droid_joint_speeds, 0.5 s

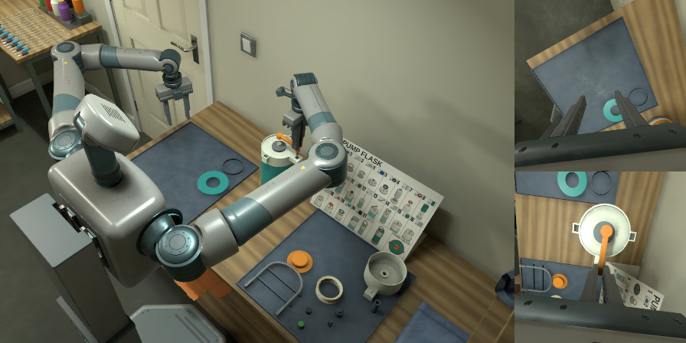R joints 100 17 -95 73 99 -90 -34, 706 -76 310, 0 0 -100, 100 0 0, 11. L joints 103 64 -104 112 94 -86 120, 540 386 257, 0 0 -100, 95 -31 0, 64. Torso joints 783. Base. Camera -221 -744 1393, 50 46 -73, 69 -72 1

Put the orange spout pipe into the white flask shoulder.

[-0.05, 0.01, -0.01, 0.02, -0.04, 0.04, 0.01, 1.00, 0.00, 0.00, 0.00, 0.00, 0.00, 0.00, 0.00, 0.50, 0.000, 0.000, 0.000, 0.000]
